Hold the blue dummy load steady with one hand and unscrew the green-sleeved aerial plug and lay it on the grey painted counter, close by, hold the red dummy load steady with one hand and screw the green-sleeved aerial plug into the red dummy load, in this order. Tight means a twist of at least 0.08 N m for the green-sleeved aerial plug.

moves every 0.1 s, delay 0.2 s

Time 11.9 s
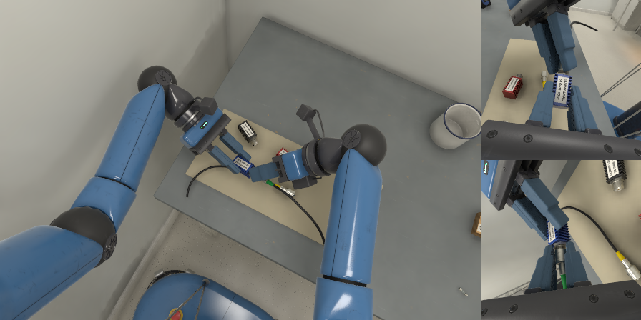C572 R505691303436577506567551554017e528650218 L498694308571543444438500422024e437652265

R500501499538482470500
R500501499538482470500
R500501499537482470500
R500500499537482470500
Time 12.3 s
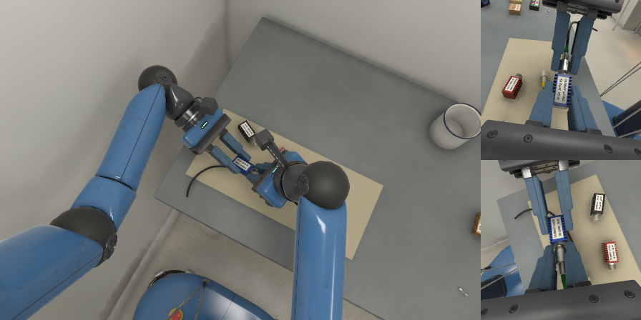C572 R505691303469585542556480581017e522657196 L499694308571543444438500422024e437652265

R500501499537482470500
R500501500535482471500
R499501499531484474500
R498501499528486477500
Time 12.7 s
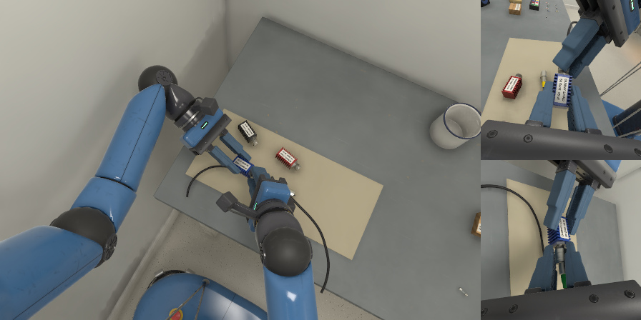C572 R505691302486559579513422561017e523658175 L499694307571543444438500422024e437652265

R499501499522489482500
R500500500513494489500
R500500500506497494500
hold
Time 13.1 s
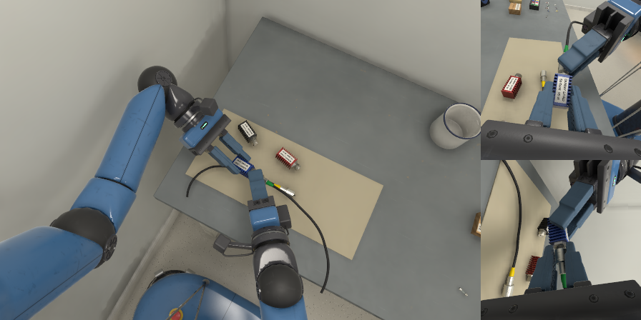C572 R505691302484530594478406526017e524658169 L498694307571543444438500422024e436652265

R500501499
R500501499500500500500
hold
hold
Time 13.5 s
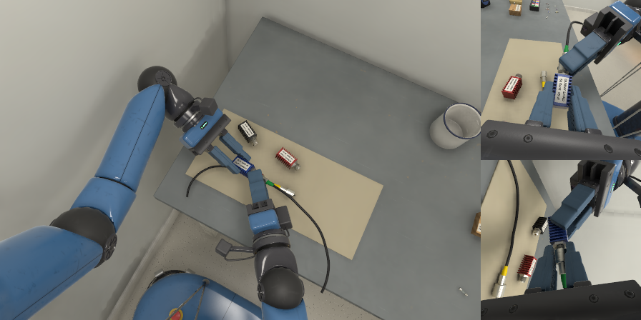C572 R505691302484527595474406522017e524658169 L498694307571543444438500422024e437652265

R500500499500500500510
R500500499500500500509
hold
R500500500
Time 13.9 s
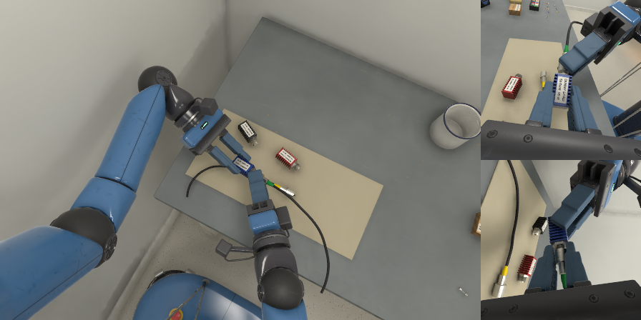C572 R505691302484527595474406522027e524658169 L499694308571543444438500422024e437652265

R499500501498500501500
R499499500495502504500
R499499500489505509500
R500500500481509515500
